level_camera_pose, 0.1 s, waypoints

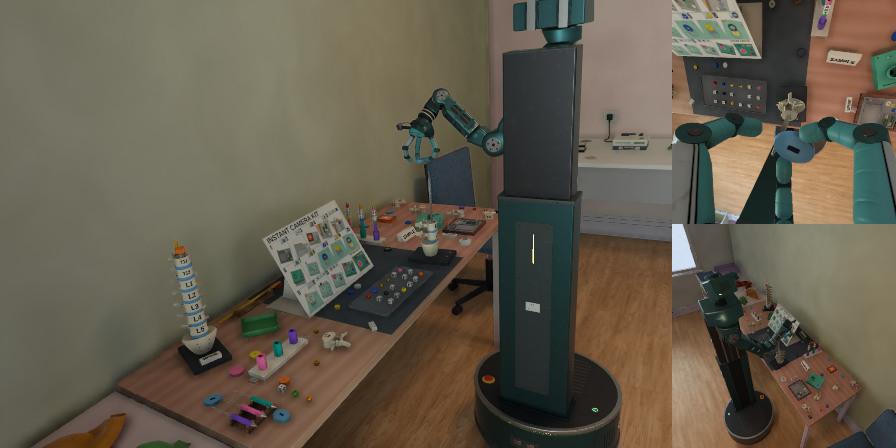R 260 455 1885, -18 98 -9, 86 20 47, 44, tips 0 -36 141, 24 14 137, -24 14 137. Base. Camera 841, -4 33 94, 99 12 0
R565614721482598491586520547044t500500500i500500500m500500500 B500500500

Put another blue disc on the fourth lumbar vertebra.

R570616714486598486572520566029t500500499i496497498m504497498 B501500500
